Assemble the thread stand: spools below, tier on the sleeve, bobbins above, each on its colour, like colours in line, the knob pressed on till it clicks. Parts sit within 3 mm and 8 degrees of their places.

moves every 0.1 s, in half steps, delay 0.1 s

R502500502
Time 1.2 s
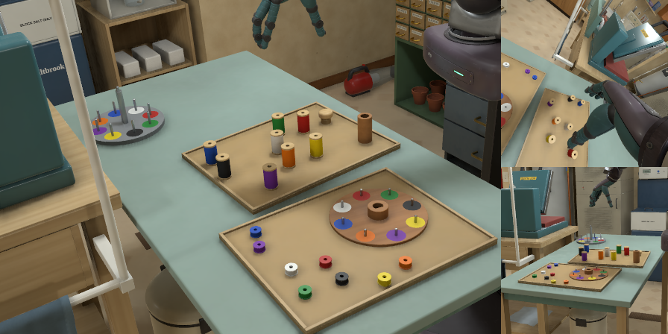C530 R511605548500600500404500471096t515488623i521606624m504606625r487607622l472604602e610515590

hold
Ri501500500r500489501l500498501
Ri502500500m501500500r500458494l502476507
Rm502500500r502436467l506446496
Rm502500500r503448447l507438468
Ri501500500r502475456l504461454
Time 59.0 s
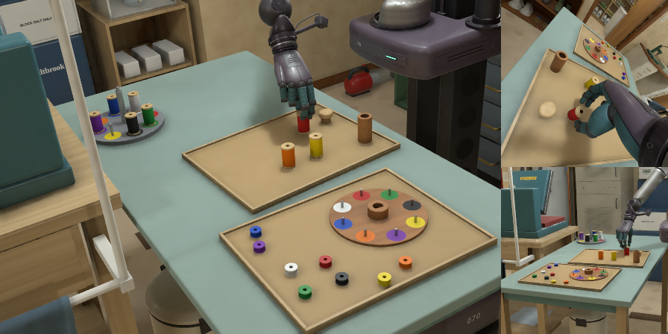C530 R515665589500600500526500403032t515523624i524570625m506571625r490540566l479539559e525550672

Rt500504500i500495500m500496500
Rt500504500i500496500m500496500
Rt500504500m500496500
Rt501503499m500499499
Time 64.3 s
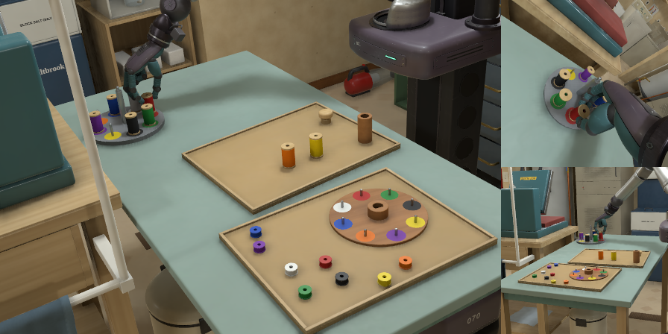C530 R419665628500600500407500464021t514529624i524564625m507565625r490543556l478542551e509555652

hold
hold
R503498499t502512497i499493498m500496499
Rt501504499i500498499m500499499
R502496501t500499500i500501500m500501500
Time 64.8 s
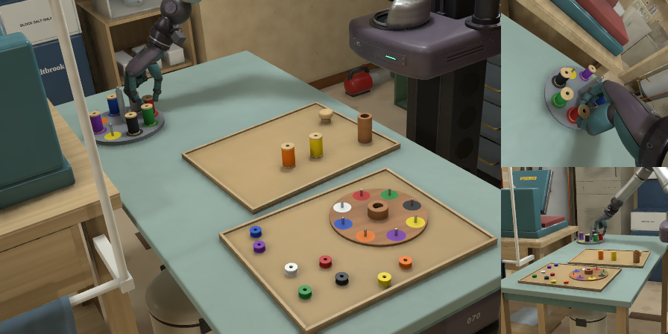C530 R419666628500600500407500464022t514528624i524565625m507566625r490543556l478542551e509555652

R502492501t500497500i500503500m500503500
R503472499t500495500i500505500m500505500
R508448497500494500500t501494500i500507500m500507500r500498504l500498504
R534438479500482500500i500505500m500504500r500499503l500499503
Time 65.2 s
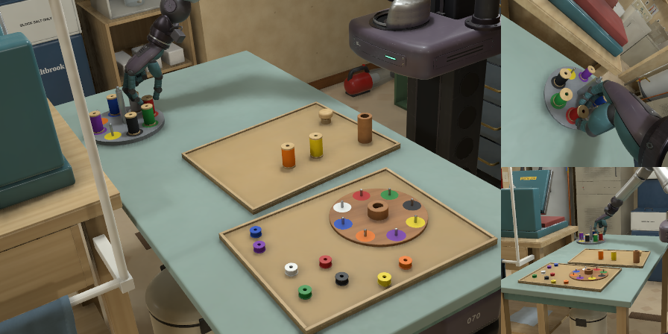C530 R419664628500600500407500464030t514524624i524569625m507569625r490543556l478542551e509555652

R562442461499466502500t501498500r500498507l501498506
R589460442500456500500r500499504l501500503
R600474433500450500500l500500503
R606486429500448500500r500500502l500500502
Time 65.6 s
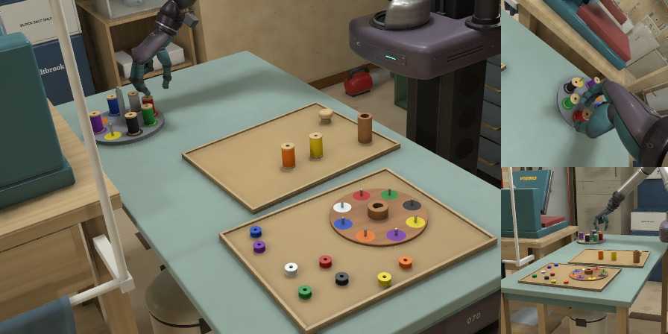C530 R430655620500600500417500445036t515521624i524572625m507572625r490541562l479540556e517547657

R608492430498448499500r500500502
R608496430498448499500r500500502
R608496430498450499500r500500502l500500501
R609498428500448500500r500500502
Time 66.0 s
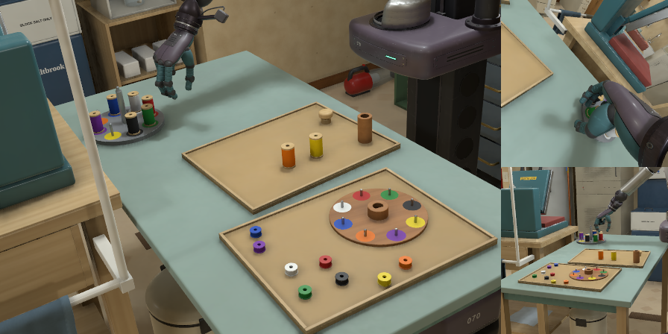C530 R445654610500600500433500426036t515521624i524572625m507572625r490540564l478540558e522546662

R609498428500450500500
R607500427500448500500l501500501
R608500430498450499500
R608498430498448499500l501499501
